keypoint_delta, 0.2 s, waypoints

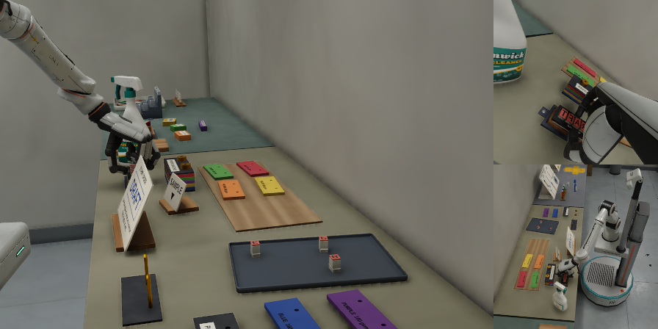R -332 432 1582, 0 100 0, 98 0 22, 19, tips 24 38 154, 25 92 157, 9 64 89, -15 61 80, -31 59 72. Base. Camera 464, -1 25 97, 100 3 0

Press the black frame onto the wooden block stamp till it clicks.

R500502500515500503486500497t500506498i500495498m500500500r500501500l501500501 B500500500
